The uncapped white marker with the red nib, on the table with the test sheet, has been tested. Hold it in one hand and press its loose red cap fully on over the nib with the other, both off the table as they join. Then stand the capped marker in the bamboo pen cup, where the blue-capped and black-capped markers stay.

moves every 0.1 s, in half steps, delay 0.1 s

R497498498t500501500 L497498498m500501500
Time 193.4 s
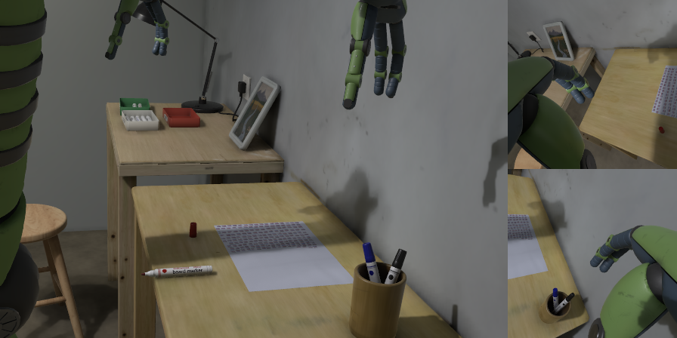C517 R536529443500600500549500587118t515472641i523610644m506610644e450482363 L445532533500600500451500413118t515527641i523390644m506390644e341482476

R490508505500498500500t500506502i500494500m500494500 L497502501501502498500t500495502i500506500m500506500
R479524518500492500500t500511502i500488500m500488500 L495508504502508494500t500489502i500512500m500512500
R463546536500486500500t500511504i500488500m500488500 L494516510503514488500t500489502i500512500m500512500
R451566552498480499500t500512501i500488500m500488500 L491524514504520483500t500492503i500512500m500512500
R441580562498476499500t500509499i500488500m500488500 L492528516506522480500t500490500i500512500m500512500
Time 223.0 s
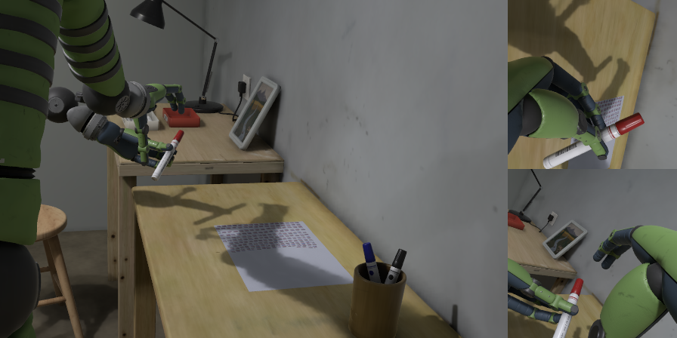C517 R454577553519582555532442575118t515461635i523622637m506619639e434486430 L456589565593500463479418447011t513472646i523446644m506445645e309586544

Ri500509492
Rt500496495m500508494
Li498516493
hold
R502506501500502500500t500505506i500495505m500495504
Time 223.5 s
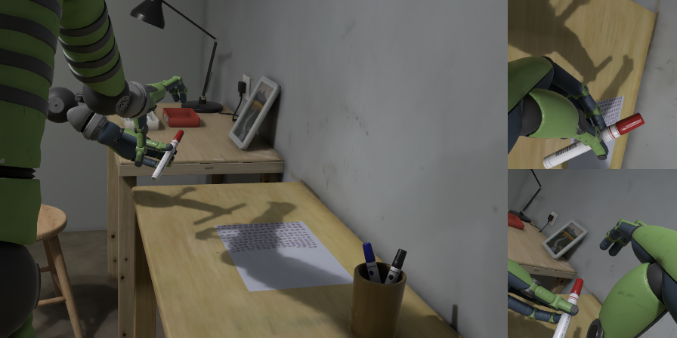C517 R454577553519582555532442575118t516449624i523634626m506634627e434486430 L456589565593500463479418447011t513472646i524446644m506445645e309586544

R505518510503504499500t500509509i500490509
R509534520503506499500t500505505i500495504m500495504
R513550532503508499500t499502502i500495504m500495504
R514554535503508499500m500495504
R511548531t500501501
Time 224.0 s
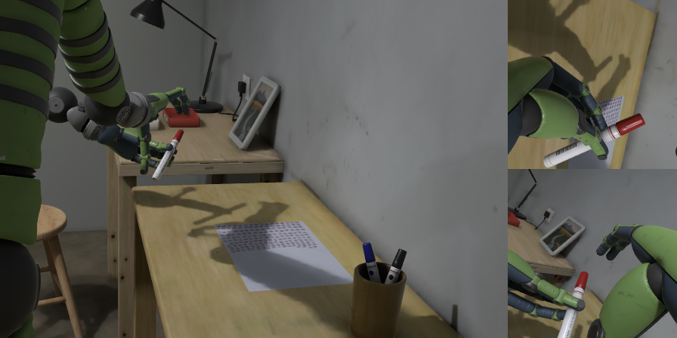C517 R456583558522581555535441573118t515456631i523626634m506627633e432488436 L456589565593500463479418447011t513472646i524447644m507445645e309586544

R509536523t500501500i500498501m500499500
R508522514t500506503i500494502m500498501
R505514508t500501500i500498500m500499500
Rt500504503i500497501m500498501
Rt500506504i500496502m500497501
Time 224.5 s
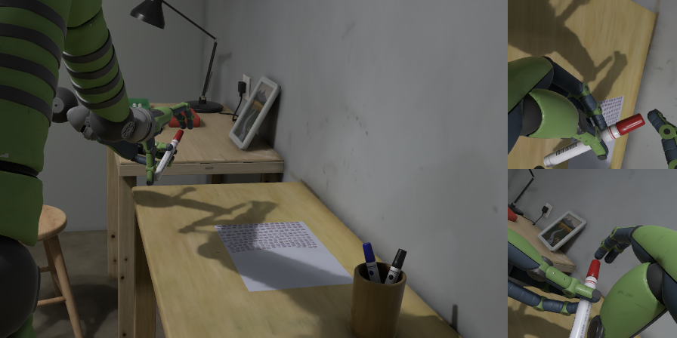C517 R457590562523581555536441572118t515459633i523621636m506623635e431494444 L456589565593500463479418447011t513472646i524447644m507445645e309586544

Rt500507505i500494502
Rt500496498i500505498m500502500
Rt500494496
Rt500495497i500499503m500497504
Ri500490507m500489507
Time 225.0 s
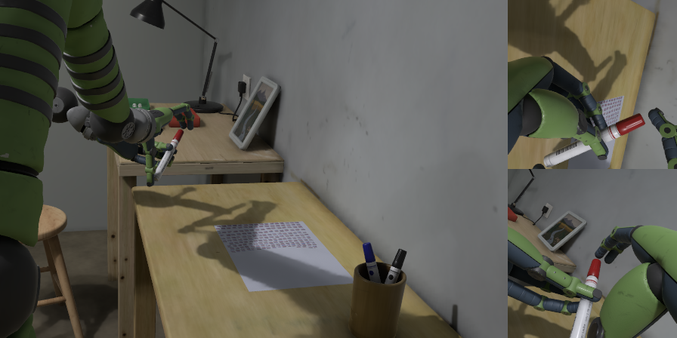C517 R457590562523580555536441572118t515459633i523623636m506624636e431494445 L456589565593500463479418447011t513472646i524447644m507445645e309586544

Ri500488507m500487507
Rt500503502i500499500m500499500
Rt500510506i500496500m500500498
Rt500517508i499490501m500498498
Rt500521508i499485502m500493500
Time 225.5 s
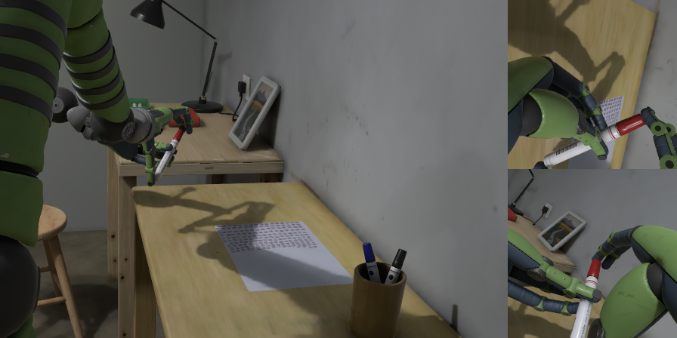C517 R457590562523580555536441572118t515464637i523614641m506614640e431494445 L456589565593500463479418447011t513472646i524447644m507445645e309586544

Rt500518507
Rt501522507i499479505m500492503
Rt501521507
Rt501523507i499476505m500494503 Lt506471497m499513493
Rt501519506i498476505
